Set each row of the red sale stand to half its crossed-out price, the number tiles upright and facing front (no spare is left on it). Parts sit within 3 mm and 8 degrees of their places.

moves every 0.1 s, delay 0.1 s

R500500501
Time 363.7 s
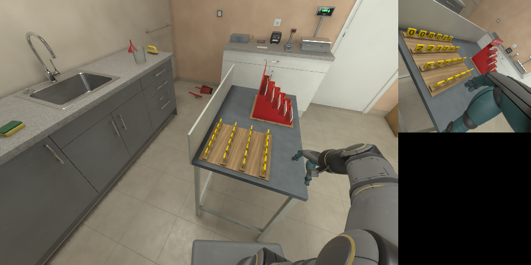C542 R589616332500600500503500600080t513490603i518589604m503590605e541547250 E502542

E492501
E472504
E443508
E411513
E382518
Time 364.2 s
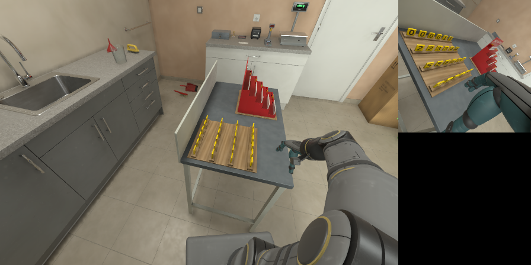C543 R574615343500600500489500599080t513490603i518589604m503590605e537546256 E494543

E359521
E346523
E342523
E349522
E364520
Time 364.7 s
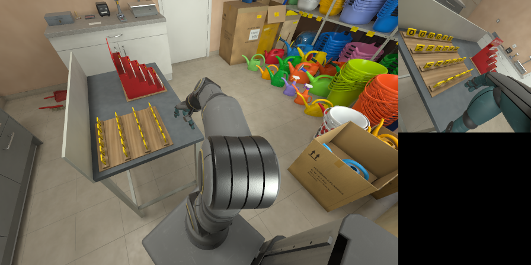C550 R474613363500600500423500564080t513490603i518589604m503590605e508544275 E450550

E388517
E419512
E453507
hold
hold
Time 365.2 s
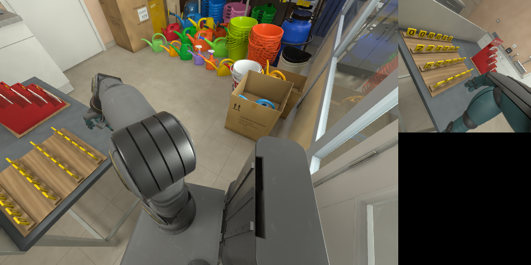C554 R413612335500600500402500519080t513490603i518589604m503590605e486543274 E421554

hold
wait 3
E503500
E518497
E546494
E579489
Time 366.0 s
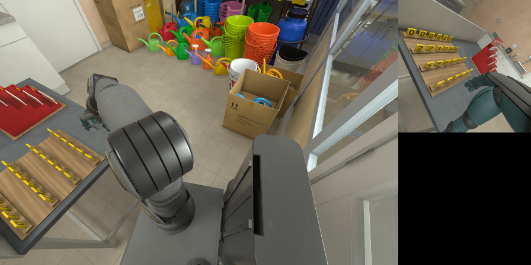C554 R414612336500600500402500519080t513490603i518589604m503590605e486543274 E421554

E610485
E632482
E643481
E641481
E626483
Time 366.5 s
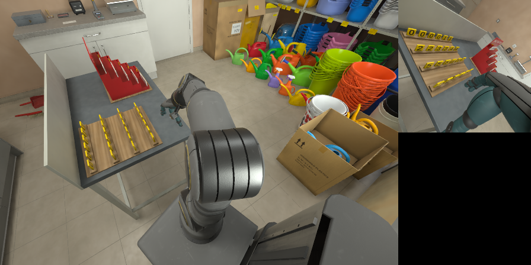C550 R483613365500600500427500569080t513490603i518589604m503590605e511544275 E454550

E599486
E564491
hold
hold
hold
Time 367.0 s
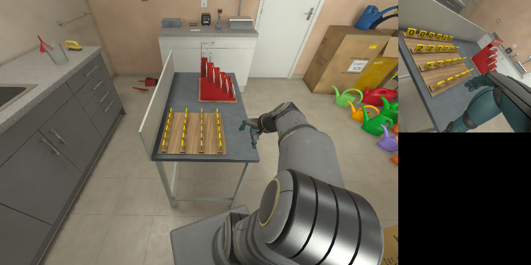C546 R550615356500600500469500595080t513490603i518589604m503590605e531546263 E483546

hold
hold
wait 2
B500498501
B500493503
B501486505
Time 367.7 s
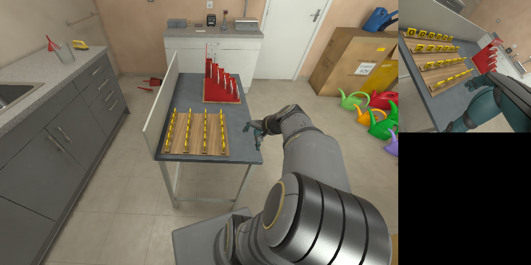C546 R552615355500600500471500596080t513490603i518589604m503590605e532546263 E483546

R502500501 B501479508
B501472511
B502466513
B502460515
B502455517
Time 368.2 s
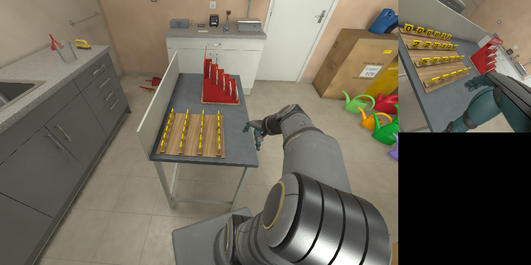C546 R552614355500600500471500596080t513490603i518589604m503590605e532546263 E483546

B503450520
B504445521
B504441523
B504437524
B504434526
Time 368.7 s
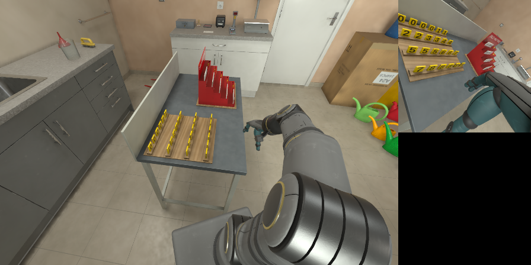C546 R552615355500600500471500596080t513490603i518589604m503590605e532546263 E483546

B504431527
B504429528
B504428528
B505427528
B505427528
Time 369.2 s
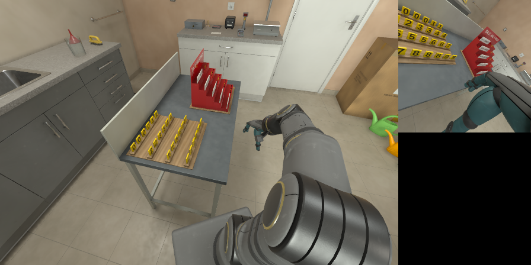C546 R552615355500600500471500596080t513490603i518589604m503590605e532546263 E483546

B505427528
B504429528
B504430527
B504433526
B505436525
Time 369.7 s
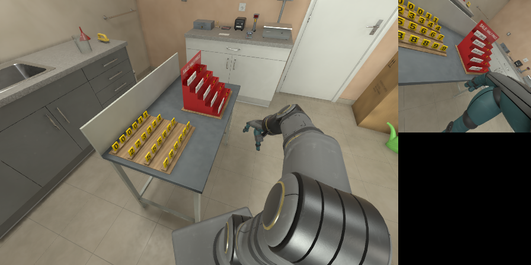C546 R552615355500600500471500596080t513490603i518589604m503590605e532546263 E483546

B504439524
B503443522
B503448520
B503453518
B502458516
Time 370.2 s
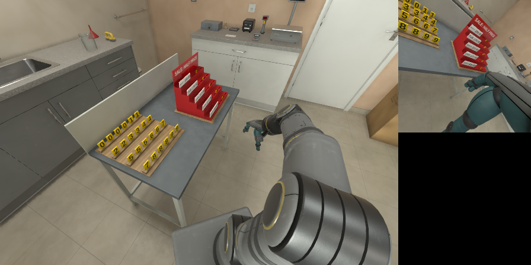C546 R552615355500600500471500596080t513490603i518589604m503590605e531546263 E483546

B502464514
B502470512
B501476509
B500483506
B500490504
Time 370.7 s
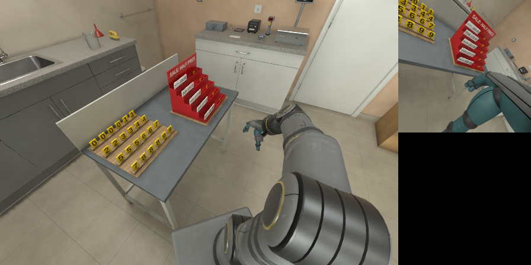C546 R552615355500600500471500596080t513490603i518589604m503590605e531546262 E483546

hold
hold
hold
hold
hold
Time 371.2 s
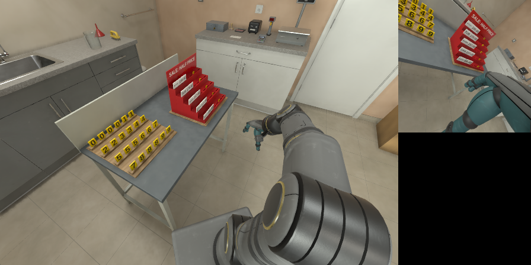C546 R552615355500600500471500596080t513490603i518589604m503590605e532546263 E483546

hold
R498501501499498498500
R494503502498495496500
R490505504496491492500
R486507505494487489500
R481509506493484486500
